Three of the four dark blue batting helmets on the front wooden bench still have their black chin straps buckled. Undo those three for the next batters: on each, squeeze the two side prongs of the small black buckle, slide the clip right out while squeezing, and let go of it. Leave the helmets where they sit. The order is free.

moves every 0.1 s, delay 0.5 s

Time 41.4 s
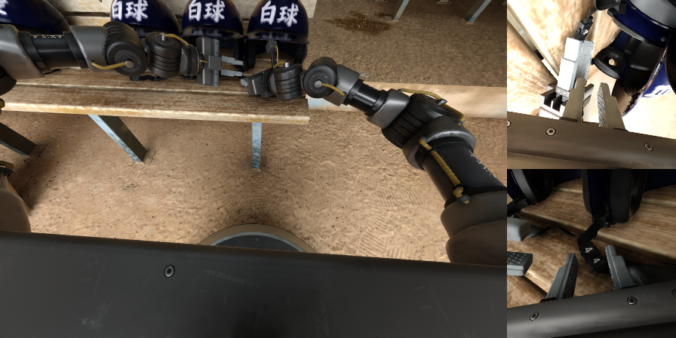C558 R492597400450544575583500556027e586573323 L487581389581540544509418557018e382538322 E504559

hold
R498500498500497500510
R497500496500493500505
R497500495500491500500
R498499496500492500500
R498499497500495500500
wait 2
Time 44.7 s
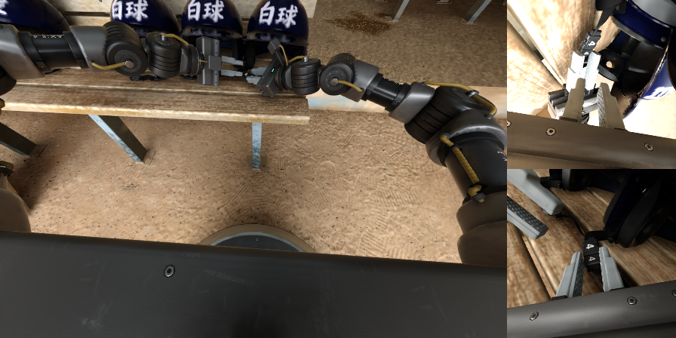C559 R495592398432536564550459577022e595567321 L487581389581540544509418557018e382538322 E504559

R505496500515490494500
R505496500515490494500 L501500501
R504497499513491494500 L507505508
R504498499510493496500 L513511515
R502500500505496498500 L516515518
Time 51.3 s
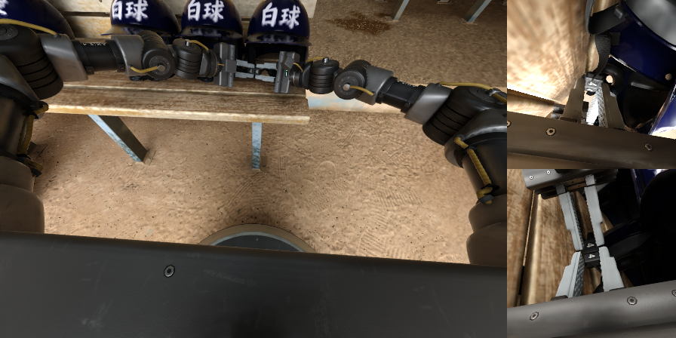C558 R500589398418524552511418556022e602565318 L496589400580540544510418557018e394544330 E504559

R514501500
R512501500
hold
hold
hold
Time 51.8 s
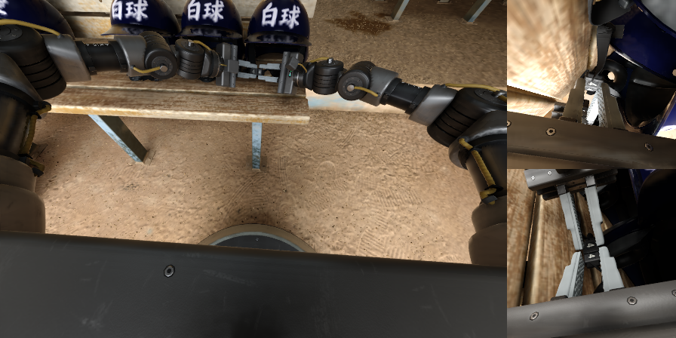C558 R503589397417523551511418556022e604565317 L499589399582539542510418557018e395544330 E504559

hold
R505500499
R511500497
R514500490
R513500484
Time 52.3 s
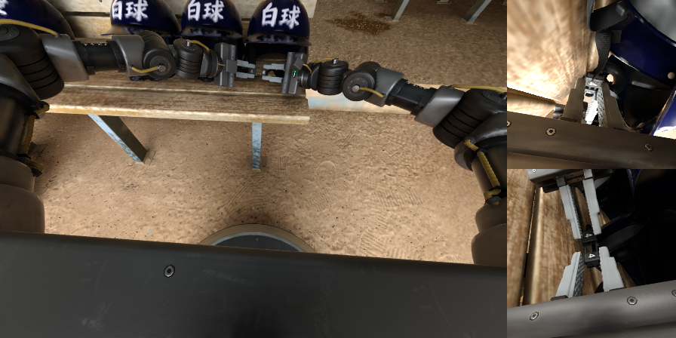C558 R506589397418523552512418556022e607565316 L497589399581540543510418557018e394544330 E504559

R508499487
hold
R500500499
hold
hold
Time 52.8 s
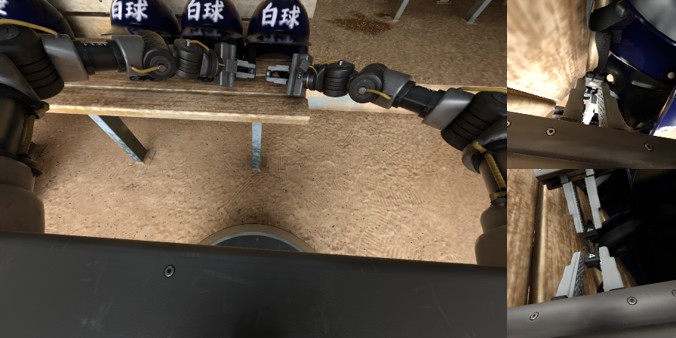C559 R511589394418523552512418556022e612565313 L497589399581540543510418557018e394544330 E504559

R500500500500500500520 L500500500500500500512
R500499499 L500499499
R500497496 L500498496
R499491486 L499491485
R497486476500501500500 L496485475
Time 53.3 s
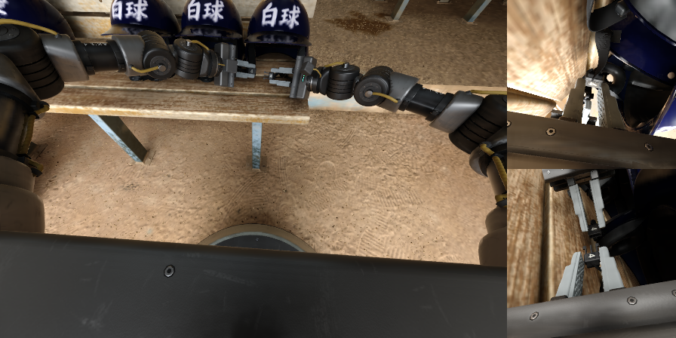C558 R512589392418523552512418556022e614565312 L497589399581540543510418557018e394544330 E504559

R491484473497503502500 L484482472
R483486477494505504500 L469485475
R475492489491508506500 L456490485e463491476
R471496499489510507500 L449494495e465494475
R469501504487510508500e473500517 L447497501
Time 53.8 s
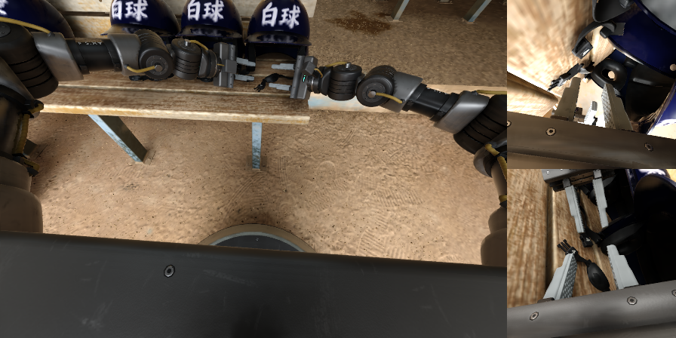C559 R511586387418523552512418556042e616564310 L496586394581540544510418557030e390541328 E504559

R468501505487511508500e471500517 L446498502
R468500506487511508500e467502517 L445496502
R468500506487511508500 L445497502
R469501505487511508500 L446498501
R469500505487512508500 L446497502
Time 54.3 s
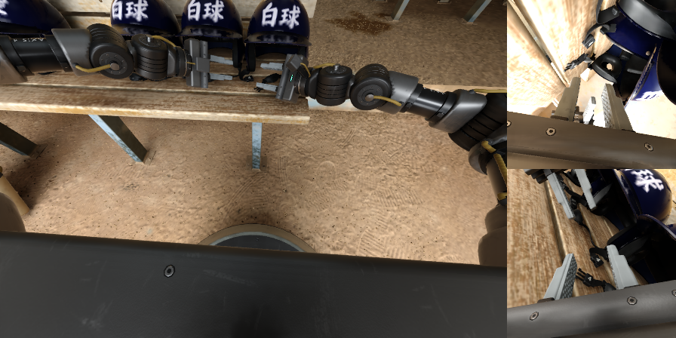C558 R499582382423524559529430566042e610564315 L474581387581540544510418557030e372538316 E504559

R469501505488512508500 L446497502
R468501505488511508500 L449498504
R469501504487511508500 L466503513
R469501504487511508500 L485506521
R469502505487511508500 L497505517
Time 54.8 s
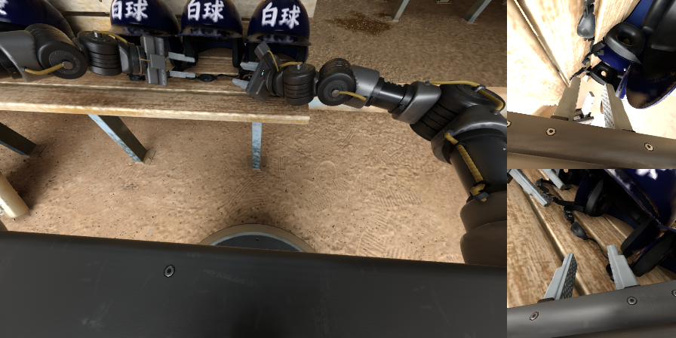C558 R482583385432529568551453572042e592565322 L446580388581540544510418557030e359539302 E504559

R468502505487511508500
R469500505487512508500
R470501506488511507500
R470504515491508506500
R471506523494506504500
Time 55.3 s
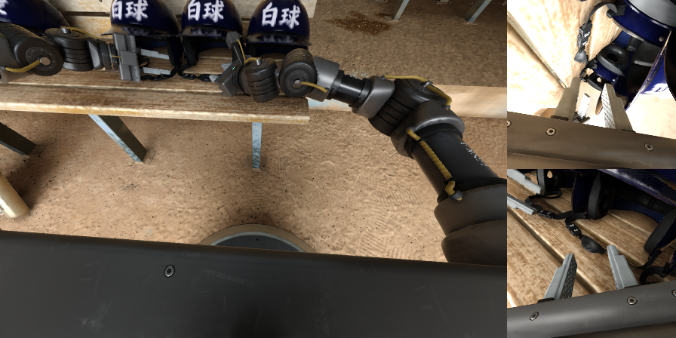C558 R468583387441535573569475568042e576566326 L431581394581540543510418557030e357540300 E504559

R476506528497503502500
R482505526
R491503517
R498501506
hold
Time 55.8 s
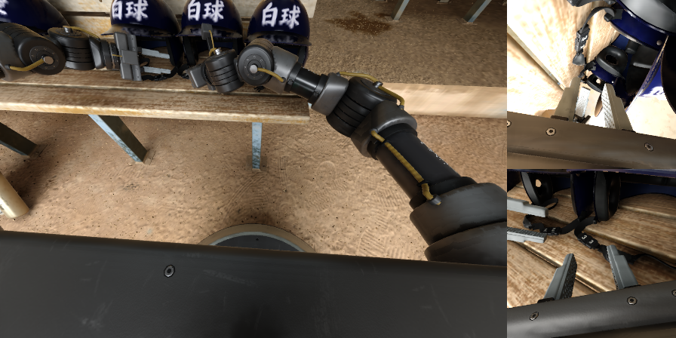C558 R450585394449543574582499557042e548566326 L431581395581540543510418557030e358540301 E504559

hold
R500500500
R497504503500501500503
R491510509500502500500
R486516513500502500500
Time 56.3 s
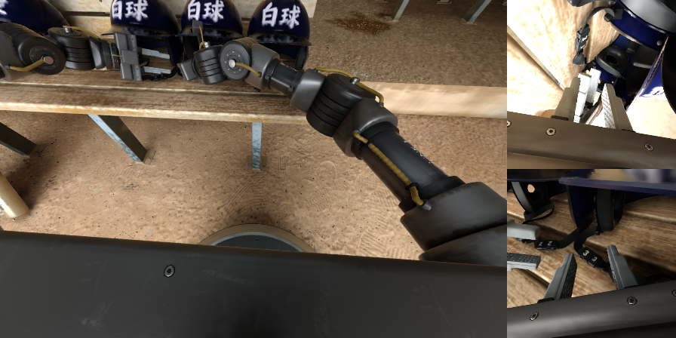C558 R445587401450544574583500556042e540564325 L431581395581540543510418557030e358540301 E504559

R487518514500502500500
R490516511500502500500
R495513506
R498508501501499500500
R498504497500496500500
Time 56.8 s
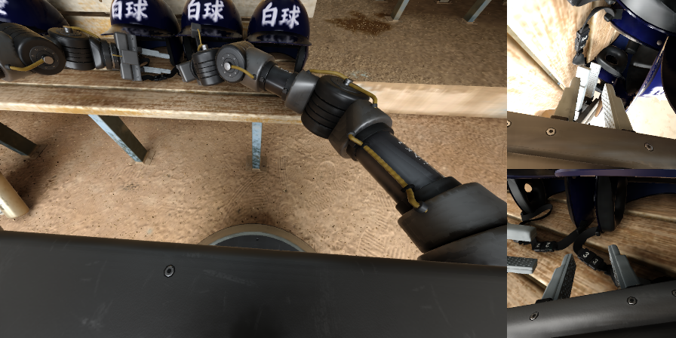C558 R442591405451544575584500555045e534564323 L431581395581540543510418557030e358540301 E504559

R497501494500491500500
R496500491500487500500
R497500491500486500500
R497500492500488500500
R498500494500491500500
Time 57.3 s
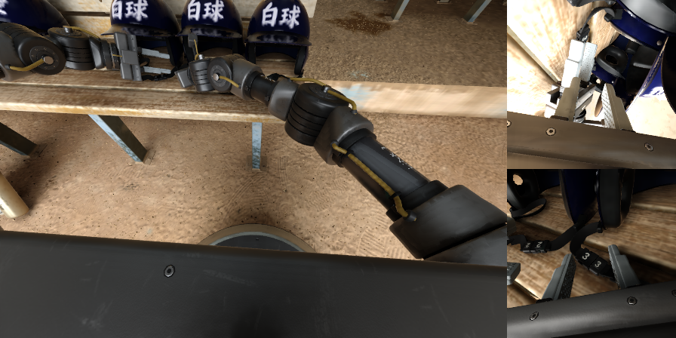C559 R439597407450544575583500555045e528566321 L431581395581540543510418557030e358540301 E504559

hold
hold
hold
R500500500500500501460
R500500500500500500460
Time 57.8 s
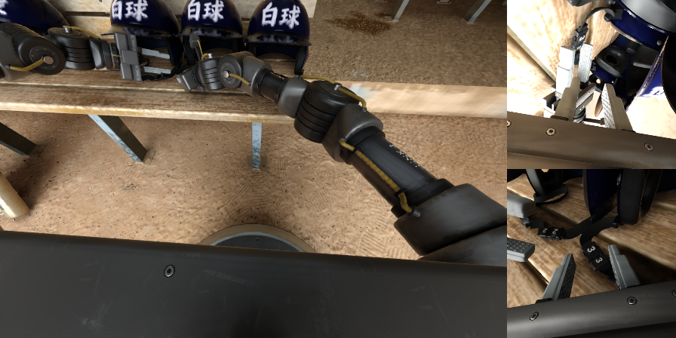C558 R437597403437544564571500570045e533566323 L431581395581540543510418557030e358540301 E504559

R500500500500500500460
R499500499500500500470
hold
hold
hold
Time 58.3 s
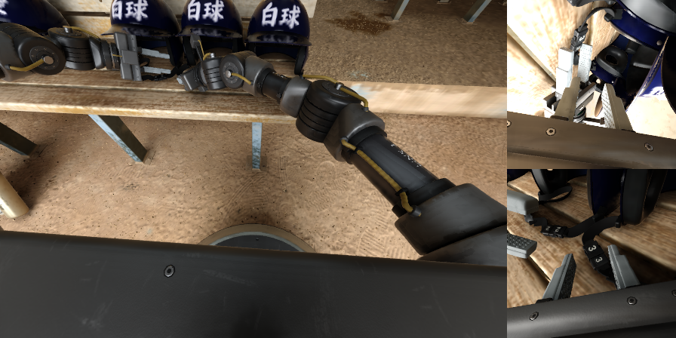C558 R437597403435543563569500572037e534566323 L431581395581540543510418557030e358540301 E504559

hold
R501499500503497498500 L500500500500500500489
R501497500506495495500
R503494501509493493500
R503492501511491491500
